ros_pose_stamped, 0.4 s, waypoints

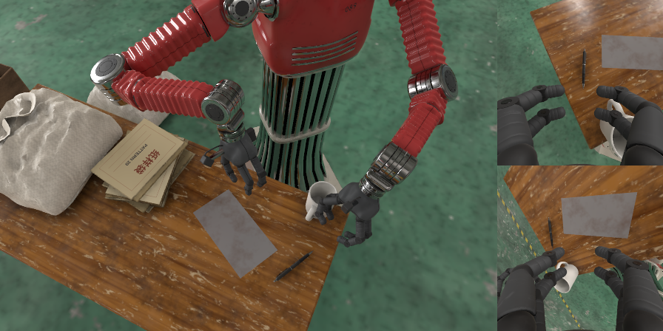R 410 -350 201, 33 9 -94, -89 -30 -34, 45, tips 18 -31 147, 18 30 147, -18 31 147, -18 -30 147. L 586 -183 138, 17 -51 -84, -95 -31 0, 42, tips 18 29 131, 18 -29 131, -18 -29 131, -18 29 130. Camera 818 -486 1015, -47 17 -86, 34 94 -1
right_pose: {position: {x: 0.4100, y: -0.3496, z: 0.2010}, orientation: {x: -0.799, y: 0.576, z: -0.107, w: 0.134}}
right_gripper: {position: 0.0452}
right_thumb: {thumb_x: 0.0184, thumb_y: -0.0307, thumb_z: 0.1470}
right_index: {index_x: 0.0184, index_y: 0.0305, index_z: 0.1467}
right_middle: {middle_x: -0.0184, middle_y: 0.0306, middle_z: 0.1468}
right_ring: {ring_x: -0.0184, ring_y: -0.0305, ring_z: 0.1468}
left_pose: {position: {x: 0.5863, y: -0.1826, z: 0.1378}, orientation: {x: 0.777, y: -0.562, z: 0.229, w: 0.164}}
left_gripper: {position: 0.0418}
left_thumb: {thumb_x: 0.0184, thumb_y: 0.0291, thumb_z: 0.1311}
left_index: {index_x: 0.0184, index_y: -0.0287, index_z: 0.1307}
left_middle: {middle_x: -0.0184, middle_y: -0.0290, middle_z: 0.1305}
left_ring: {ring_x: -0.0184, ring_y: 0.0292, ring_z: 0.1305}

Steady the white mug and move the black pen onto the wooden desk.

right_pose: {position: {x: 0.4108, y: -0.3491, z: 0.2013}, orientation: {x: -0.801, y: 0.573, z: -0.103, w: 0.137}}
right_gripper: {position: 0.0453}
right_thumb: {thumb_x: 0.0184, thumb_y: -0.0308, thumb_z: 0.1470}
right_index: {index_x: 0.0184, index_y: 0.0306, index_z: 0.1466}
right_middle: {middle_x: -0.0184, middle_y: 0.0307, middle_z: 0.1467}
right_ring: {ring_x: -0.0184, ring_y: -0.0306, ring_z: 0.1468}
left_pose: {position: {x: 0.5840, y: -0.1716, z: 0.1494}, orientation: {x: 0.779, y: -0.562, z: 0.223, w: 0.166}}
left_gripper: {position: 0.0415}
left_thumb: {thumb_x: 0.0184, thumb_y: 0.0286, thumb_z: 0.1312}
left_index: {index_x: 0.0184, index_y: -0.0286, index_z: 0.1306}
left_middle: {middle_x: -0.0184, middle_y: -0.0292, middle_z: 0.1304}
left_ring: {ring_x: -0.0184, ring_y: 0.0294, ring_z: 0.1304}
